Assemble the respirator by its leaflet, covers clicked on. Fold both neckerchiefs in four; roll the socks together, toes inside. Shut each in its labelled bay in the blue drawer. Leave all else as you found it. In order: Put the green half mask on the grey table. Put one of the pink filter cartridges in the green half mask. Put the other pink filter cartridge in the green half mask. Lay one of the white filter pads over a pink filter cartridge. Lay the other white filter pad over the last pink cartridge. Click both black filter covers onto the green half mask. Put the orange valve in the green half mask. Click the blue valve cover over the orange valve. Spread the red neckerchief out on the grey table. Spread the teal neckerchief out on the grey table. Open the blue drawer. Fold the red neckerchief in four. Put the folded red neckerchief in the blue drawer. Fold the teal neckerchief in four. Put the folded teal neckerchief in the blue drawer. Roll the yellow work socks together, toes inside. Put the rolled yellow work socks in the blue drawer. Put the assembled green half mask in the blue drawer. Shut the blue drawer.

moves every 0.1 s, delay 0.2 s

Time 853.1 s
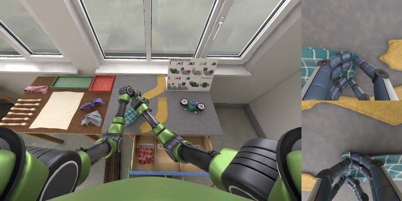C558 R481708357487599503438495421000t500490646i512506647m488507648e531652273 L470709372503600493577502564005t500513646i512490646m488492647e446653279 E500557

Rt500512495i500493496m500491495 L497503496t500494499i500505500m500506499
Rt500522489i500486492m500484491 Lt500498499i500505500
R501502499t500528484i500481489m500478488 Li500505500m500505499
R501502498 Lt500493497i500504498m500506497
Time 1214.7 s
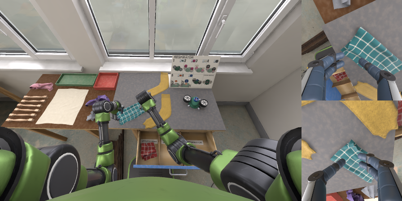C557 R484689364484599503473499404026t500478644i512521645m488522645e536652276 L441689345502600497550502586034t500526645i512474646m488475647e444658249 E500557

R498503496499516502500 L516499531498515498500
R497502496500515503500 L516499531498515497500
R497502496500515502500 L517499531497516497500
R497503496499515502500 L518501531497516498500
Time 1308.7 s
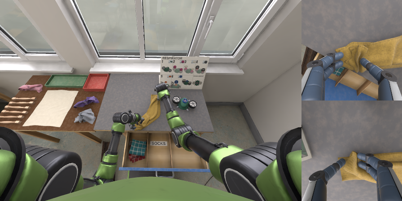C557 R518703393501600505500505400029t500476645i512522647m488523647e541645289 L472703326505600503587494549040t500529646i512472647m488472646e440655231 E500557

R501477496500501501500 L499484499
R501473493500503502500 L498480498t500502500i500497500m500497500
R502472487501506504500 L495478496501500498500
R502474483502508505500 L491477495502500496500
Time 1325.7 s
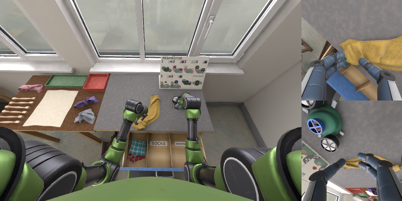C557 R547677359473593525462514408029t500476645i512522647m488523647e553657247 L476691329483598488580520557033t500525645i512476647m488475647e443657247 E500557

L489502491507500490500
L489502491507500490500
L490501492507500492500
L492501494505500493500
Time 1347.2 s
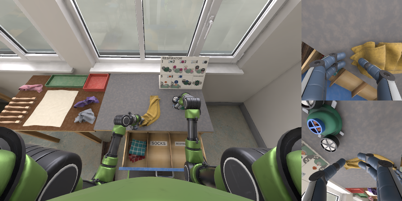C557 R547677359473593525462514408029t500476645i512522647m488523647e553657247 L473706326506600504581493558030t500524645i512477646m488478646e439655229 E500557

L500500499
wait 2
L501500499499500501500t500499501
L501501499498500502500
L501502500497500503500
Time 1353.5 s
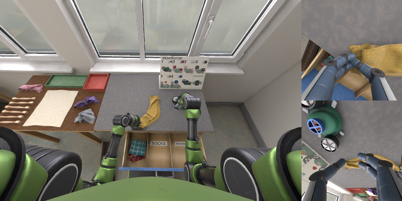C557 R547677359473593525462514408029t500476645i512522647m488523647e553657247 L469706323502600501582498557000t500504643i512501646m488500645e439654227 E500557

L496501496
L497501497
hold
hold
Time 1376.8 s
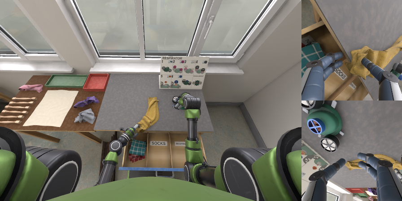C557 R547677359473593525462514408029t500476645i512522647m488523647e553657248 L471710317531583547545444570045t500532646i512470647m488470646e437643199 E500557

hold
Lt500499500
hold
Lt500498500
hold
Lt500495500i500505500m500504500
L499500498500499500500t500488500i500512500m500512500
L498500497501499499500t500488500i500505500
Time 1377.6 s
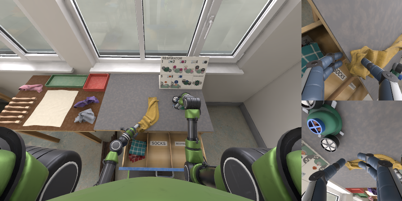C557 R547677359473593525462514408029t500476645i512522647m488523647e553657248 L471710318531583547545444570043t500531646i512471647m488471646e437643199 E500557

L497501495503500498500t500492498i500507498m500503499
L497502494505500497500t500489497i500511497m500503499
L497502494506500497500t500491497i500509498
L497501495506500497500
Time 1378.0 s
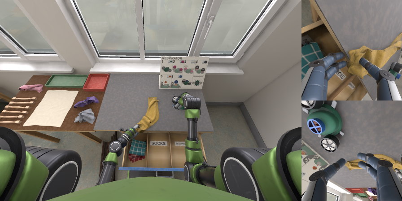C557 R547677359473593525462514408029t500476645i512522647m488523647e553657248 L471710317532581550543441568030t500525645i512476647m488479646e438642198 E500557

L496500496505500497500
L496500497504500498500
L497499497
L498499497501500499500i500502500m500501500
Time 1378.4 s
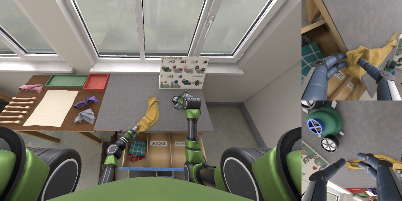C557 R547677359473593525462514408029t500476645i512522647m488523647e553657248 L470710315535576555541435564022t500520644i512481646m488481646e442641196 E500557

L499499497t500496500i500502500m500502500
L499499498500500500500t500495499i500503499
Lt500500501i500500501m500500501
Lt500496499i500504499m500503499
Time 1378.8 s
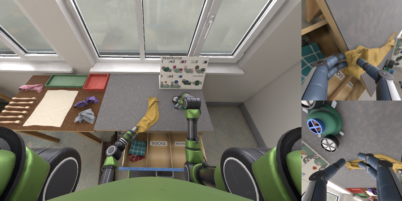C557 R547677359473593525462514408029t500476645i512522647m488523647e553657248 L469709315536575555540434563018t500518644i512483646m488483646e443641195 E500557

Lt500501501i500499501m500500501
Lt500497499i500502499m500503499
Lt500490497i500506498m500507498
Lt500500501i500498501m500499501
L500500500t500502502
Lt500504502i500496502
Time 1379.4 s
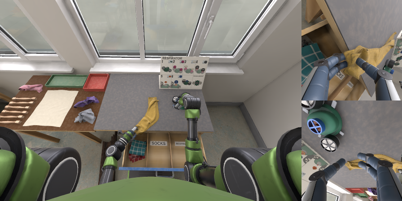C557 R547677359473593525462514408029t500476645i512522647m488523647e553657248 L469709315535575555541434564012t500516644i512486645m488487645e443641195 E500557

hold
Li500499500m500499500
hold
L500499499498500501500t500497499i500503499m500503499
L500498498494500504500t500488496i500509497m500509497
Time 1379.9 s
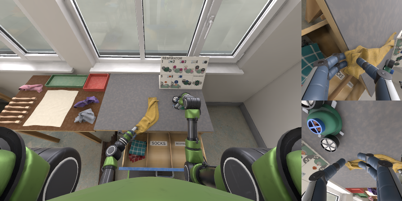C557 R547677359473593525462514408029t500476645i512522647m488523647e553657248 L469709315535575555541434564020t500520646i512482647m488483647e443641195 E500557

L501497498490501506500t500481492i500515495m500515495
L501496499486501509500t500479490i500515494m500515494
L501496500484500510500t500485493i500510496m500509496
L501496502483500511500t500506504i500493503m500493503
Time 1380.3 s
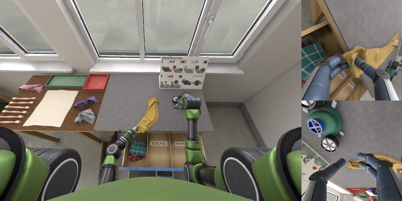C557 R547677359473593525462514408029t500476645i512522647m488523647e553657248 L470708314531582547545443569000t500510642i512492644m488493644e440641195 E500557

L500497502485499510500t500507505i500491504m500491504
L499498502t500508505i500491504m500491504
Lt500506503i500497501m500496501
Lm500500499
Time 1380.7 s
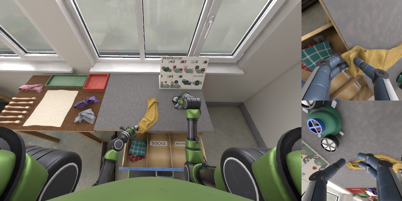C557 R547677359473593525462514408029t500476645i512522647m488523647e553657248 L470707314522592533550461577012t500515646i512485647m488485647e435643199 E500557

Li500502499m500502499
hold
L500500500t500501500
Lt500500499
hold
Lt500499499
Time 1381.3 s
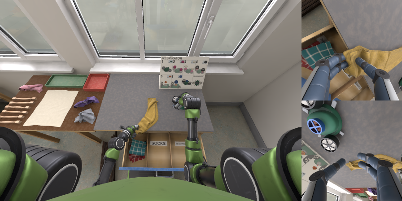C557 R547677359473593525462514408029t500476645i512522647m488523647e553657248 L469707314521593532550462578014t500517646i512486646m488486646e434644200 E500557

L500500499t500499500
L500499499499500501500t500494500i500505500m500504500
L501499500493500504500
L502498502487500509500t500494499i500505500m500504500
L502498503482500512500t500493499i500505500m500505500
L502497504480499513500t500498499i500505500
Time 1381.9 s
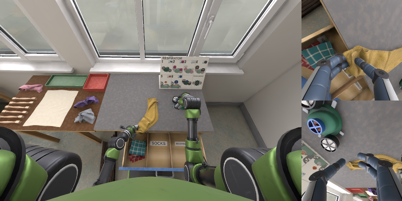C557 R547677359473593525462514408029t500476645i512522647m488523647e553657248 L470707314519594528551466579007t500514646i512490647m488489646e433645203 E500557

L501498504482499512500i500505500m500505500
L501499503485499510500i500505500m500505500
L501499503490499507500i500506500m500506500
L501500502493500504500t500500501m500506499
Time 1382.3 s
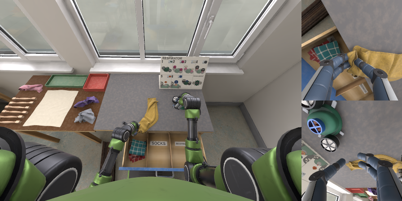C557 R547677359473593525462514408029t500476645i512522647m488523647e553657248 L470706315505600508554490584002t500512645i512494647m488493647e433650215 E500557

Lt500496499i500505498m500505498
L501501500t500486494i500511494m500511494
Lt500479489i500517490m500517491
Lt500478488i500518490m500518490
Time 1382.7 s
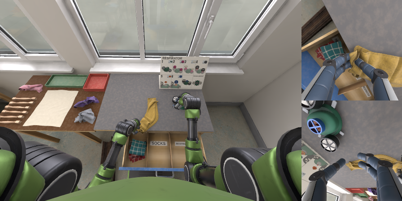C557 R547677359473593525462514408029t500476645i512522647m488523647e553657247 L470705316500600501554499584000t500513646i512496648m488495647e433652219 E500557

Lt500478489m500517491
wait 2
L501498501497501502500
L503495503494502504500
L505493505491502506500
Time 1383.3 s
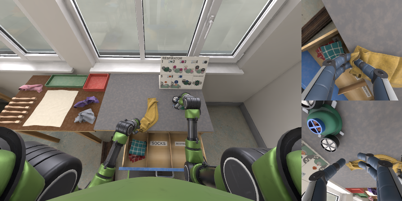C557 R547677359473593525462514408029t500476645i512522647m488523647e553657247 L471705316500600500554500584000t500512645i512497647m488496647e434652220 E500557

L506491506490503507500
L507491506488503508500
L507491507487504509500
L508492508486504510500
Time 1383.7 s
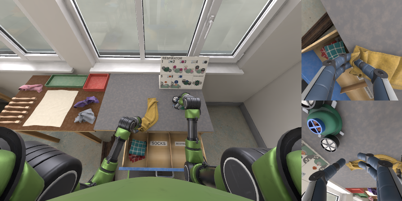C557 R547677359473593525462514408029t500476645i512522647m488523647e553657247 L472703318493599490556512582000t500511645i512497647m488496647e436655230 E500557

L509492509486505511500
L511493510485505512500
L512495510484505512500
L512496511484504512500
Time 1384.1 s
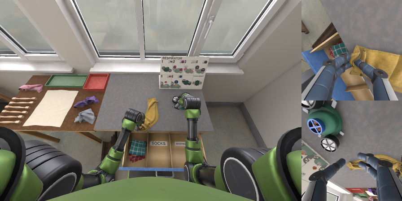C557 R547677359473593525462514408029t500476645i512522647m488523647e553657247 L475700320479594473557534574000t500511645i512497647m488496647e442656245 E500557

L512497511484504513500
L511499511485504513500
L512501510485504513500
L511503510486503512500
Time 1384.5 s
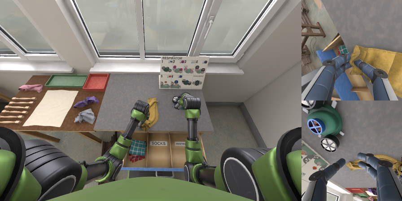C557 R547677359473593525462514408029t500476645i512522647m488523647e553657247 L478699324465585459554553565000t500511645i512497647m488496647e450655260 E500557

L510504509488502511500
L508506508490501509500
L507508506492501507500
L504506504
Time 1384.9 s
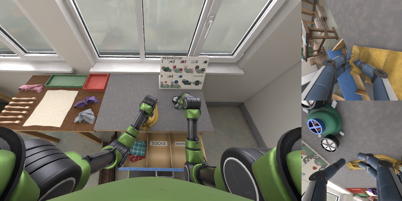C557 R547677359473593525462514408029t500476645i512522647m488523647e553657247 L481700327453571448548570553000t500511645i512497647m488496647e457652272 E500557

hold
hold
hold
hold
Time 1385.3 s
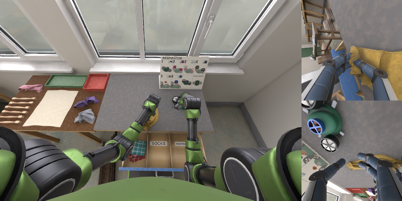C557 R549678357473593525463514408029t500476645i512522647m488523647e556657245 L485703325449566444544576548000t500511645i512497647m488496647e463651273 E500557

L502501501502500499500t500482491i500515492m500514492
L503501502504500497500t500493496i500502496m500502496
L504501503506500495500t500506500i500488499m500489499
L503500503509500492500t500512501i500483500m500485500
L502500502512500489500t500514502i500483501m500485501
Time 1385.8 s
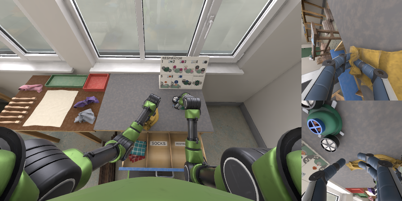C557 R547677359473593525462514408029t500476645i512522647m488523647e553657247 L483703329450568446546573550000t500510644i512495646m488493646e459651275 E500557

L502499502515500486500i500490501m500490501
L502499502517500485500t500506501i500497500m500497500
L502499501517500484500t500505501
L501500501517500484500
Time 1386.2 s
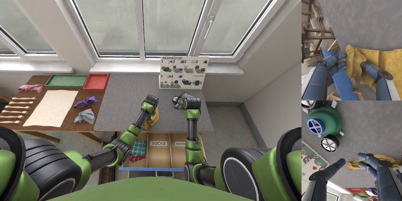C557 R549678357473593525463514408029t500476645i512522647m488523647e556657245 L487703328460581457554559560025t500521645i512478647m488478647e457654265 E500557

L500499500517500484500t500504501
L500500501517500485500
L500500500516500485500
L501500500515500486500
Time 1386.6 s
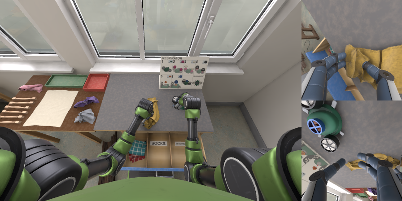C557 R547677359473593525462514408029t500476645i512522647m488523647e553657247 L486703331476594475564535569028t500524646i512479647m488479646e447656256 E500557

L501500500514500487500t500500501
L501500500512500490500t500498500
L500500500509500492500t500497499
L500501500506500495500
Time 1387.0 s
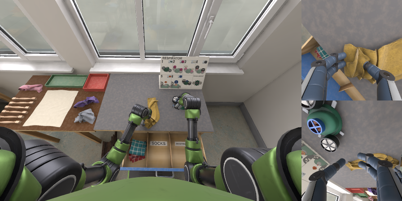C557 R547677359473593525462514408029t500476645i512522647m488523647e553657247 L487703332493600493567510573029t500525646i512479647m488479646e442657246 E500557

L500501500504500496500
hold
hold
hold
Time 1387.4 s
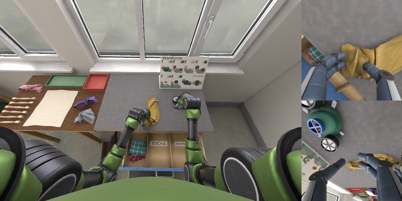C557 R547677359473593525462514408029t500476645i512522647m488523647e553657247 L487704333498600499568502573026t500522645i512479647m488479646e441656242 E500557

hold
L502497500496500504500
L504495501491499508500
L505494504488499511500
L506494505488500511500
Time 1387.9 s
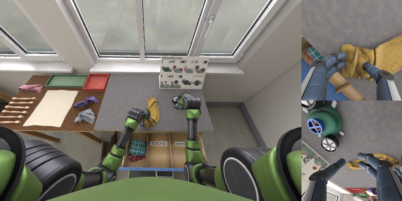C557 R547677359473593525462514408029t500476645i512522647m488523647e553657247 L487703333497600497568505573026t500522645i512479647m488479646e442656245 E500557

L506494506491500509500
L507494507494500505500
L508496507499500501500
L507497508503500497500
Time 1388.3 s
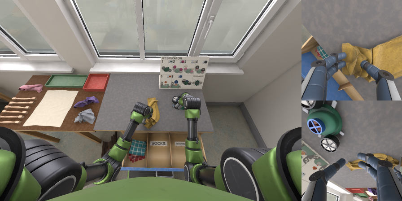C557 R547677359473593525462514408029t500476645i512522647m488523647e553657247 L489702334485598484566522572026t500522645i512479647m488479646e447656255 E500557

L507499507508500493500
L506500507511500490500
L505502505514500487500
L504503504516500486500
